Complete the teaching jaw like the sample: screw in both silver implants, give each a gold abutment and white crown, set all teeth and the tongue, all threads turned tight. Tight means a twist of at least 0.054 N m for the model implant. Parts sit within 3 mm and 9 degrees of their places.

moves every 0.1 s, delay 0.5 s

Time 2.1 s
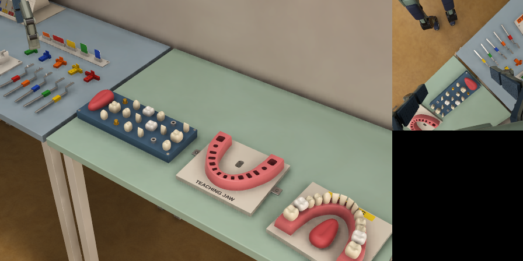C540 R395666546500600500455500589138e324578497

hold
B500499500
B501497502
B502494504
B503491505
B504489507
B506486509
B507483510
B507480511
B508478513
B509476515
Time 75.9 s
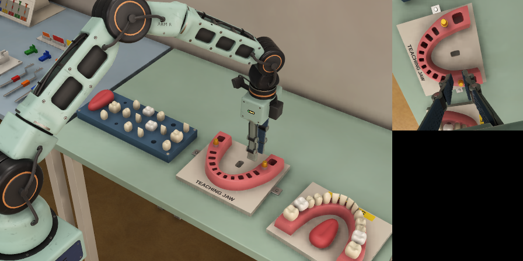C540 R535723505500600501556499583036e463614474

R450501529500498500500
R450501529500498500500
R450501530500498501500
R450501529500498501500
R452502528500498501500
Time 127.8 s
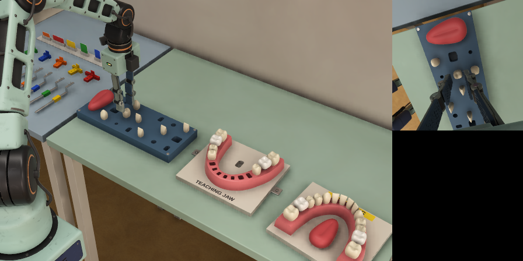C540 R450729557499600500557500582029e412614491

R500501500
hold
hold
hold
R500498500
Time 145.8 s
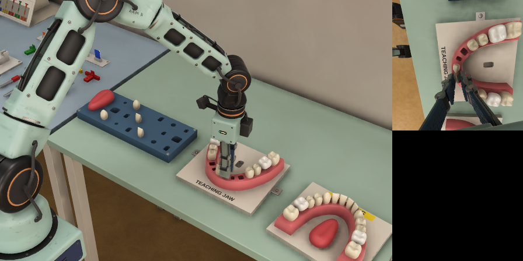C540 R521729490500600501540499592014e455605472

R500501500500500500507
hold
hold
R500494500
R500483500
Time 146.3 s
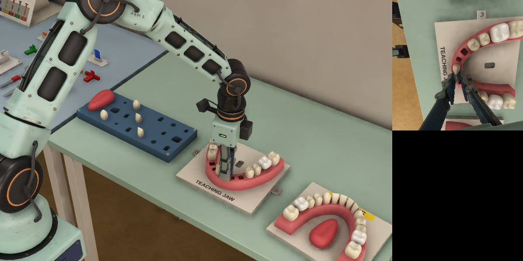C540 R521731490500600501540499592014e456606472

R495477503
R488478510500501500500
R475486519499502500500
R462494529499504500500
R454500535500505500500
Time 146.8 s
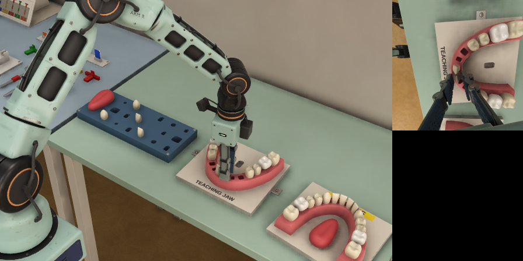C540 R521728490500600501540499592021e454604471

R451503537500505500500
R451503537500505501500
R450503538500504501500e468502512
R450503538500504500500
R450503538500505500500
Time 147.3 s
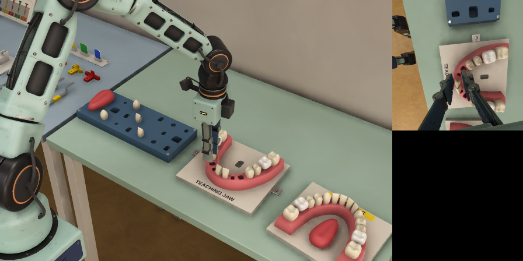C540 R505721502500600501545499590021e441599473

R453504536501505501500
R456505533501504501500
R465507526500503500500
R479509516500502500500
R490508508
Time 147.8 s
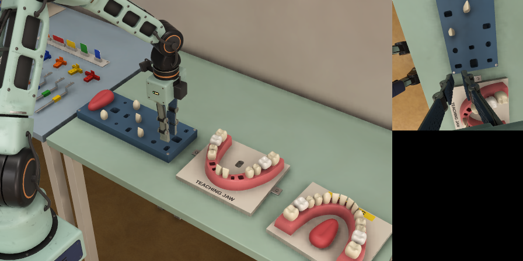C540 R478723523500600500553500585021e424600479

hold
R499501501
R500500500
hold
R500502500
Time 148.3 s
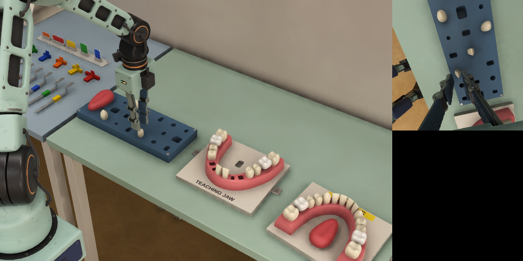C540 R462727535500600500557500582021e415603483

R500507500
R500512499
R500514500
R500513500
R501511500
R500507500500500500479
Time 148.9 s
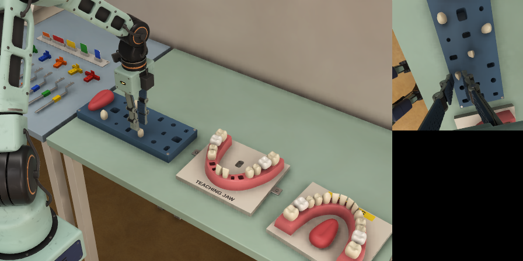C540 R461728535499600500557500582021e416604484

R500502500
hold
hold
hold
hold
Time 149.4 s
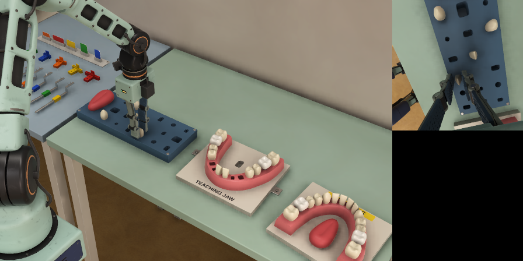C540 R462734535499600500557500582021e417607486

R500493500
R500481500
R503467497500501500500
R508457494500503500500
R520461485500506501500
